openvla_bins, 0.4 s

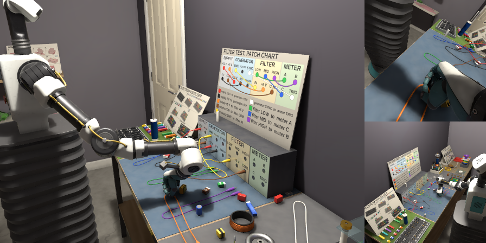R -62 302 1123, -20 96 20, -44 -27 86, 0, tips 18 37 106, 19 50 107, 7 45 66, -10 42 59, -22 41 54. Base. Camera 637, -3 -95 -32

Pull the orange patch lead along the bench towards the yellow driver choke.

127 96 111 127 148 140 0 128 128 128 128 128 128 128 127 129 128 128 128 128 128 129 128 128 128
